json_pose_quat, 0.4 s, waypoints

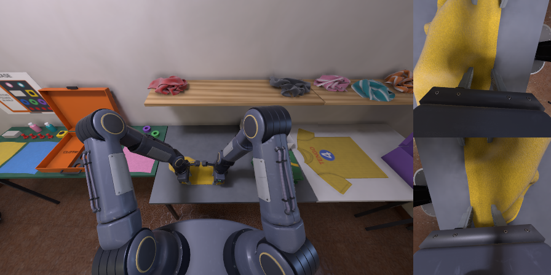R 406 -43 20, 0 21 -98, 100 0 0, 41. L 406 101 19, 0 -21 -98, -100 0 0, 41. Base. Head 0 48. Camera 52 1 773, 67 0 -74, 0 -100 0
{"right": {"position": [0.406, -0.043, 0.020], "rotation": [0.072, -0.703, -0.704, -0.075], "gripper": 0.041}, "left": {"position": [0.406, 0.101, 0.019], "rotation": [0.073, 0.704, -0.702, 0.075], "gripper": 0.041}, "base": [0.000, 0.000, 0.000], "head": [0.002, 0.837]}

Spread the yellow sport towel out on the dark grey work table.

{"right": {"position": [0.406, -0.043, 0.015], "rotation": [0.072, -0.703, -0.703, -0.075], "gripper": 0.040}, "left": {"position": [0.406, 0.101, 0.015]}, "head": [0.005, 0.836]}
